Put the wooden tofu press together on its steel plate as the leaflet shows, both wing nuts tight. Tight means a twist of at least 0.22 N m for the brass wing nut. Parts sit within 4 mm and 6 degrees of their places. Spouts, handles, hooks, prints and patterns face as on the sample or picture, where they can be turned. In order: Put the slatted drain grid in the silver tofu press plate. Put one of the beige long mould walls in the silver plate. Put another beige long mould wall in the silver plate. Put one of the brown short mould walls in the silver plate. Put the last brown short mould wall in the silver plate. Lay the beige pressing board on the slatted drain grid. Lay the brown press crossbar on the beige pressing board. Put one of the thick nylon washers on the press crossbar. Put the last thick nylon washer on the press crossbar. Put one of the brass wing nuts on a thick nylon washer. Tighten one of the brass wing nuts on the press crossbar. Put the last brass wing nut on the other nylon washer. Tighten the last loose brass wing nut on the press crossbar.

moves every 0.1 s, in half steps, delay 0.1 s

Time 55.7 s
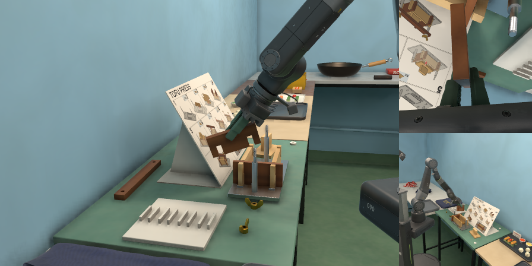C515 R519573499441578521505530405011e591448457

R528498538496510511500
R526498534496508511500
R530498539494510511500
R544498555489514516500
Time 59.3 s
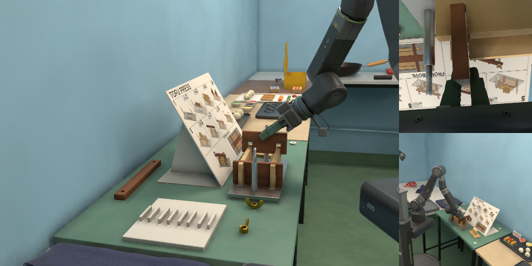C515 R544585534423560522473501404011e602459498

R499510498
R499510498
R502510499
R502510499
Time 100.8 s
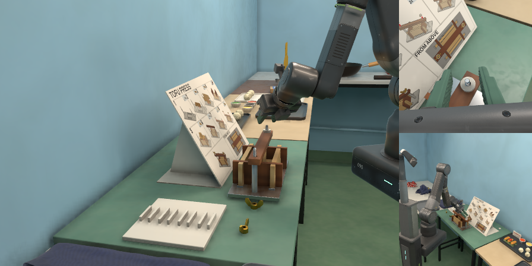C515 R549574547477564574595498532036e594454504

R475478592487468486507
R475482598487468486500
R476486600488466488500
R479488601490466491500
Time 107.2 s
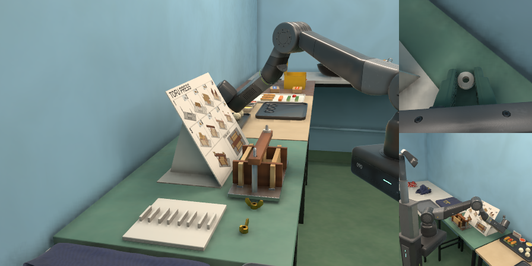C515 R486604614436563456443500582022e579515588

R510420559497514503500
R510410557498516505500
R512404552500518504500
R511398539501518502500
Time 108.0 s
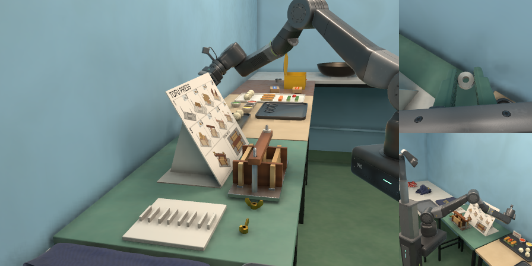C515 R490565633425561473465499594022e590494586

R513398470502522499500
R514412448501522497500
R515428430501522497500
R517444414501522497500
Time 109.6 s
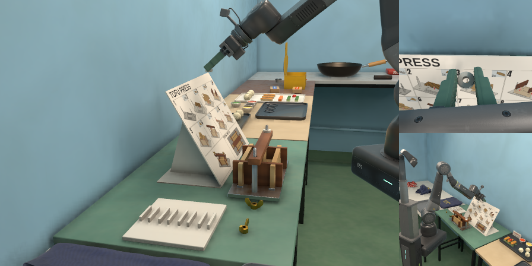C515 R506537563427567516520498598022e617446526

R515516445500506500500
R514514457500506500500
R515514459499506498500
R516518447500506500500
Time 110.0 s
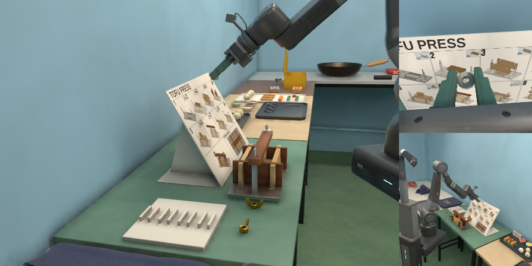C515 R510542550429567520526498596022e619444520

R522526427500508500500
R530534408500510500500
R533536405501512502500
R533538405500512500500
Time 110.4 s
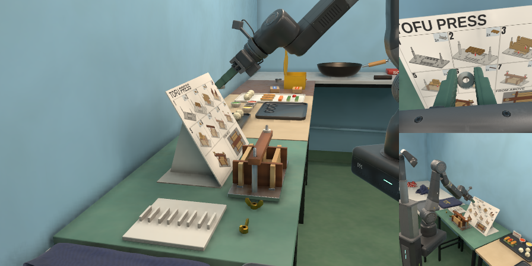C515 R515547535431568525532498595022e620444515

R533540407500510500500
R536542408501510502500
R537542410499510503500
R536544412499510503500
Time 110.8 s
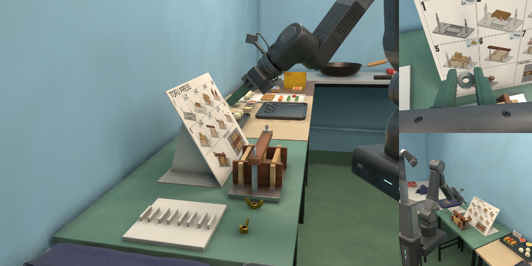C515 R522556515432567531541498591022e616445507

R534544418501512502500
R531544425502510504500
R527542438500508504500
R523542453499508503500
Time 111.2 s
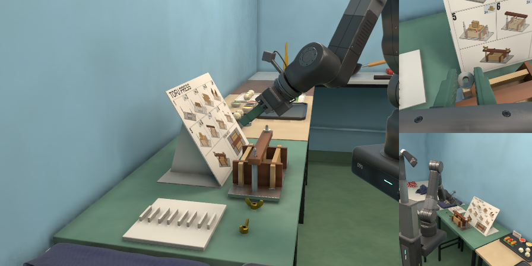C515 R529565496434565537548499588022e608449495

R515542469501506502500
R508532483
R504516494
hold
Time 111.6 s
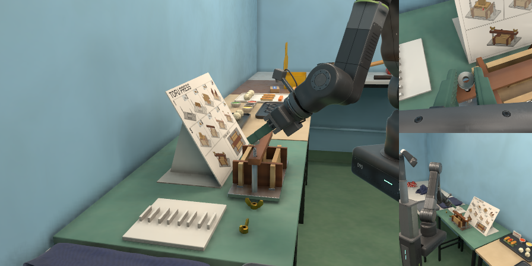C515 R532574489434563540552499586022e601454485

hold
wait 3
R501500502
R500500504
hold
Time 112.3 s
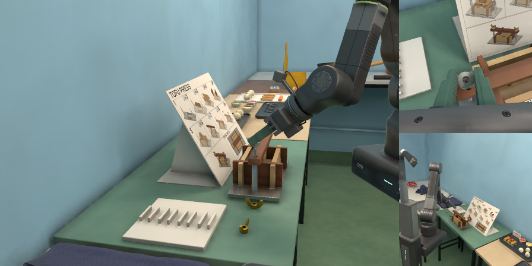C515 R533574489434564540551499586022e600454485

hold
R502498499
hold
R502502499
R503506501497502499500
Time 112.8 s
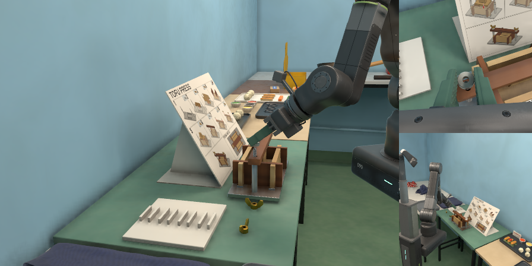C515 R532575489434564540551499586022e600454485

R503508501
R501510502500500500500
R501510502
R503510501
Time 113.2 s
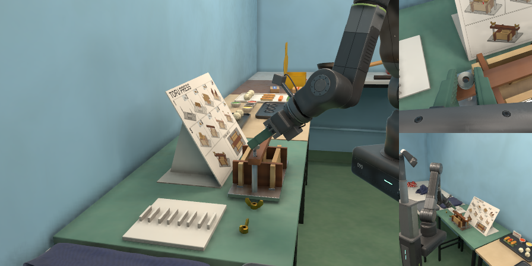C515 R532577489435564540552500585022e599455485

R503510501
R500512500
R500510500
R503510501
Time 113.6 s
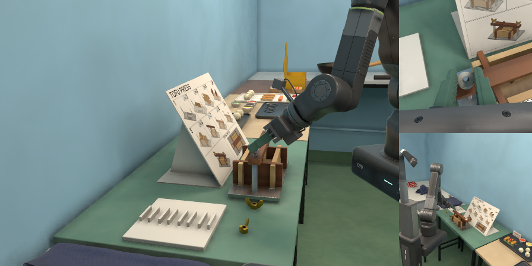C515 R532579489435564540552500585022e596456484

R503510501
R501510502
R501506502
hold
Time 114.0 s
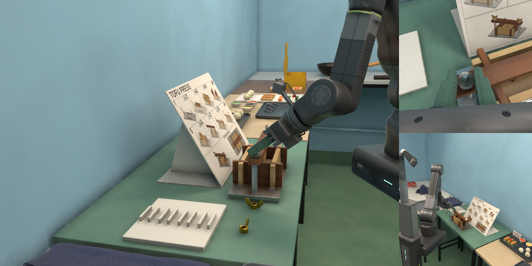C515 R532582489435564540552500586022e594458483

R503500501
hold
R500500500500500500514
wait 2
R503498501
hold
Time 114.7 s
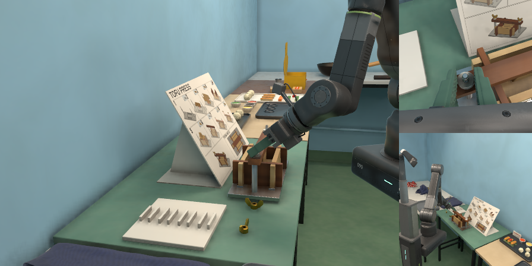C515 R532582489435564540552500585032e593458482

hold
hold
hold
R511482495
R523470483499500498500
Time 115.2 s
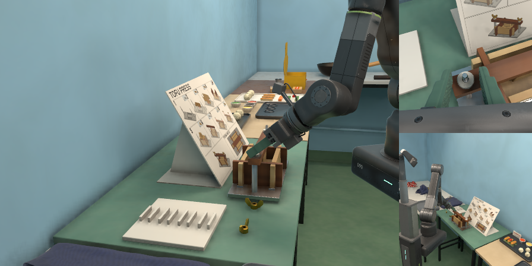C515 R533580488435564540552500585036e595457483

R530492463493496488500
R527528447489494479500
R516554443486492473500
R505566446485492472500
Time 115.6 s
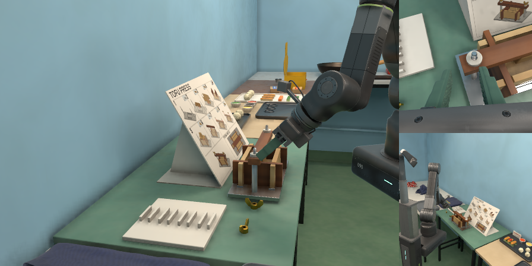C515 R538583480441573534549499587036e600455480

R490564456485492476500
R481560467487492481500
R479552481492494486500
R480542494494496492500
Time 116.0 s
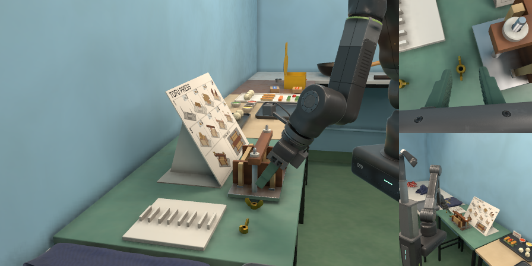C515 R536597471452585524544500590036e592462475

R489524500496496495500
R498506501
hold
hold
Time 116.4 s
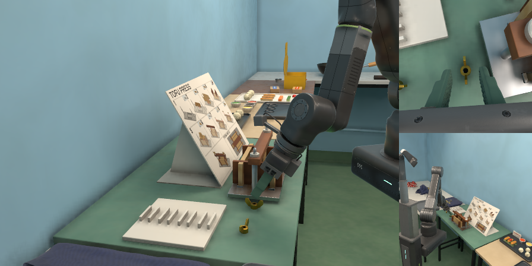C515 R533601470455587521542500591036e587465474

R495514502
R489530505501502502500
R487534506
R492530506
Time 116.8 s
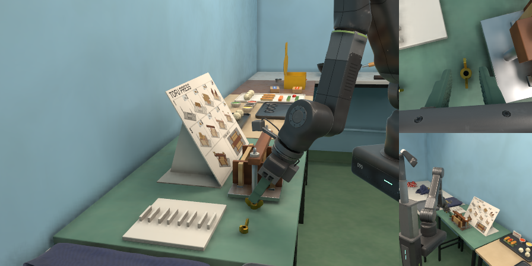C515 R532605471454586522543500590036e583468474

R493520505
R495512504
R499506503
hold
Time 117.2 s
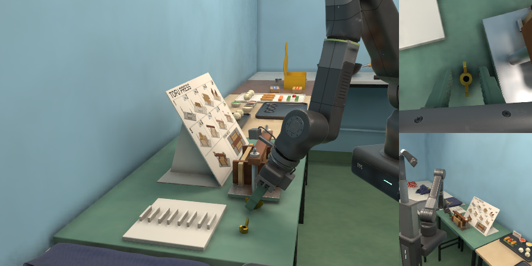C515 R530610472454586522543500590036e578472474

hold
R503498501500500500464
hold
hold
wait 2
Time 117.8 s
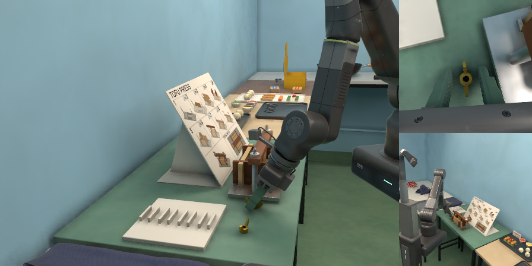C515 R530610472454586522543500590024e578472474

hold
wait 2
R501482502
R501462502
R504444498498504505500
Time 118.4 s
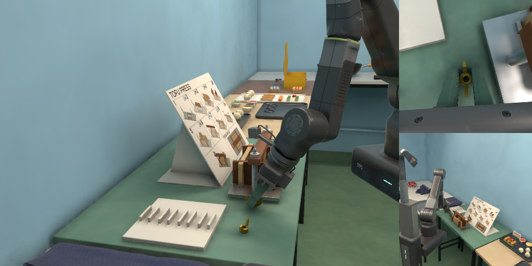C515 R530607472454586522543500590017e579472474

R504430498497510508500
R505412502498518510500
R509402511496524511500
R515400530496528511500
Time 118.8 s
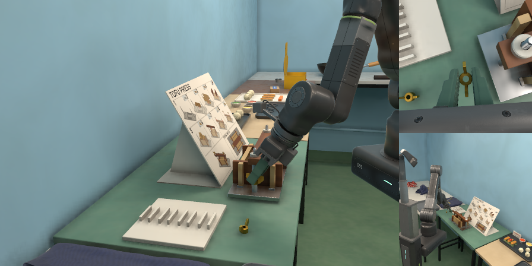C515 R531591472452584524551505586017e591462476

R520408555497532508500
R525426576499534503500
R528446593500534500500
R526464604501534497500
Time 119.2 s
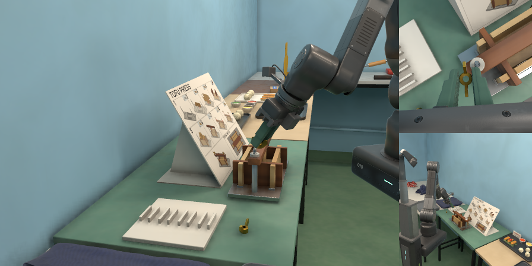C515 R535573484455583533569509571017e607451485

R524476610500534496500
R525486611500534496500
R527492611500532496500
R527496611500532496500
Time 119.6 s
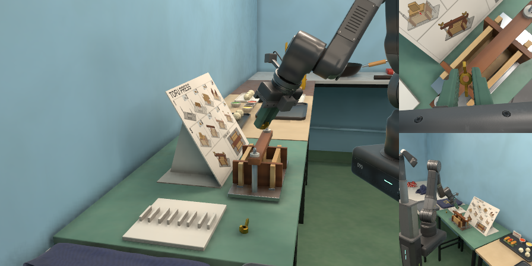C515 R541568508467584542585508552017e613447495

R525498611501532493500
R526504609501532493500
R525508601500532496500
R522512591500528496500
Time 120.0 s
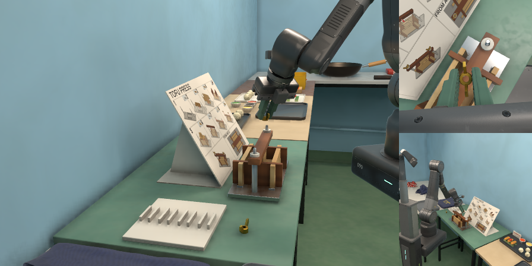C515 R546569531481586548595504531017e613446503

R519518577500524496500
R513526555501520497500
R510530533501514497500
R505520515
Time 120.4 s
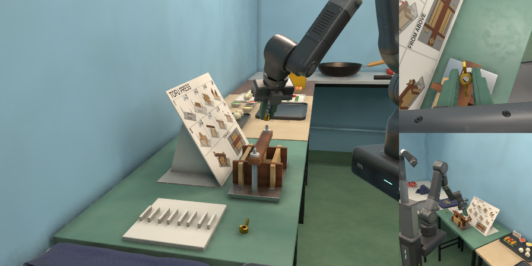C515 R550573545492587550599501514017e607448508

R502506505
hold
hold
hold
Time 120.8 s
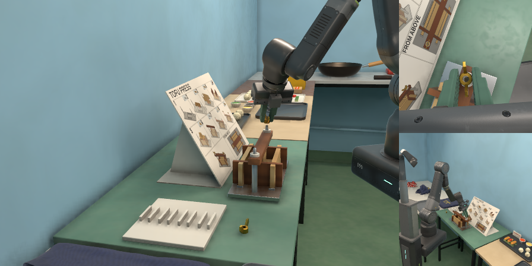C515 R550575546493586550599501513017e604449509

hold
hold
R501500497
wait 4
R502502499502502499500
R504506498
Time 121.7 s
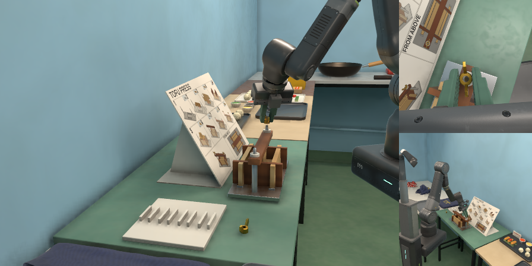C515 R550575546493586550599501513017e604449508

R502510499
R502510499
R502510499
R502510499
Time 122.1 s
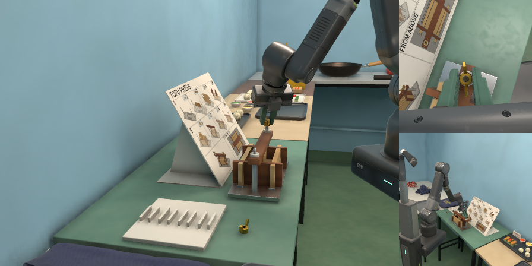C515 R550577546494586551599500512017e602450508

R503510501
R502510499
R502498499
hold
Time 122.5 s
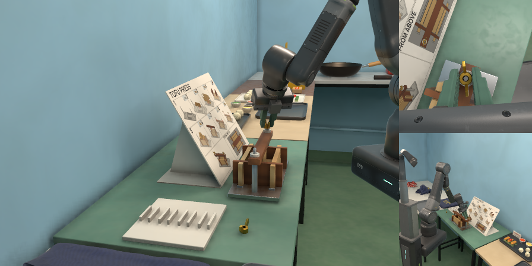C515 R550579546494586551599500512017e600451508

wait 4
R502498499500500500513
hold
hold
hold
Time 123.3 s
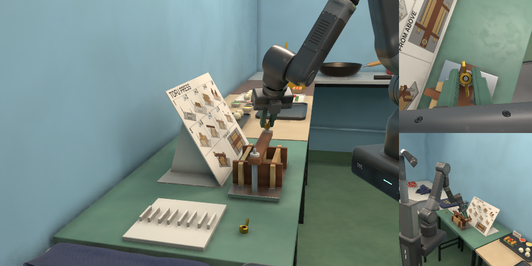C515 R550579546494586551599500512018e600451508

hold
R502502499493500499500
R502502499481500497500
R502502499472500497500
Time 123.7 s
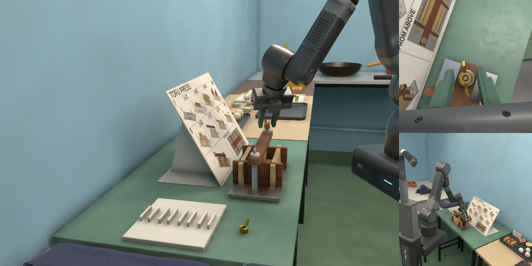C515 R550579546495588547599500512030e600451509

R504502498471500498500
R501502497472500497500
R501500497472500497500
R502500495472500497500
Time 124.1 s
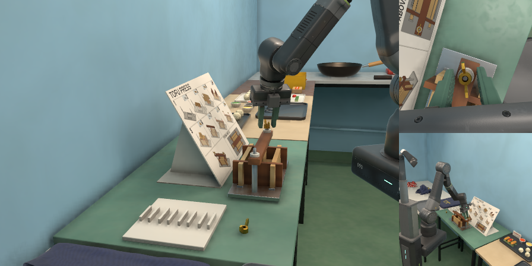C515 R550580546497597525599500512030e604449513

R503500497472500497500
R503502497472500497500
R500500496472500497500
R500500496479500498500
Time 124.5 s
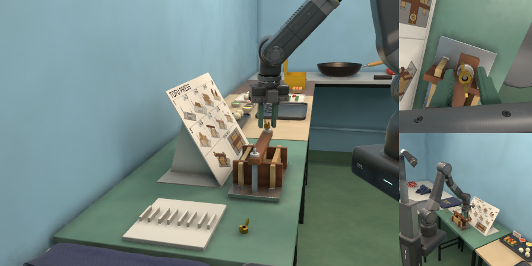C515 R550580545499600507599501512030e604449516

hold
hold
R502498499500500500470
R502498499
hold
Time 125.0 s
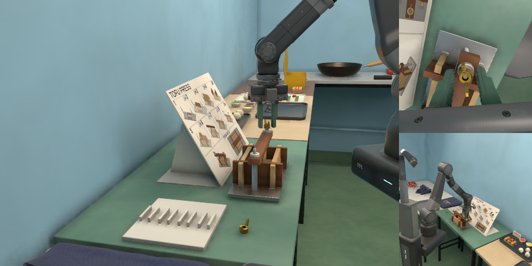C515 R550580545499600500599501512030e603450518

hold
hold
hold
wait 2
R502498499500544500500
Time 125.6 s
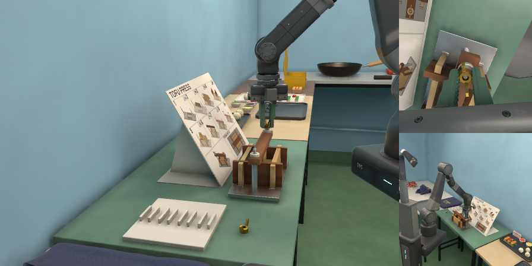C515 R550580545499600500599501512017e603450518

R502498499500588500500
R502498499500606500500
R502498499500606500500
R502498499500606500500
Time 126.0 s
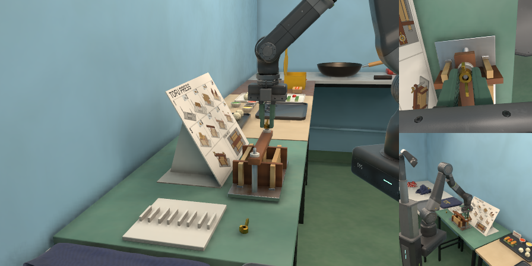C515 R550580545500600500592501461017e603450518

R502498499500600500533
R502498499500564500500
hold
hold
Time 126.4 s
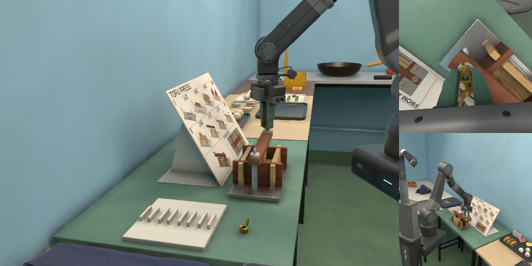C515 R550580545500600501548501412017e603450518

hold
hold
R502500499
hold
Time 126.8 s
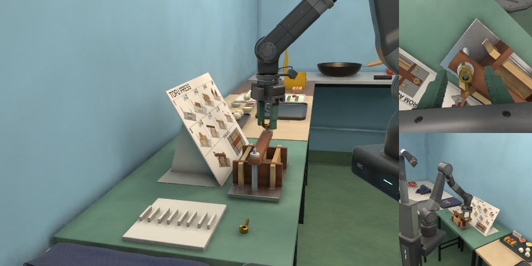C515 R550580545500600501547501412050e603450518

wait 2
R487486506
R470478511
R457484512499492498500
R455494513500484500500
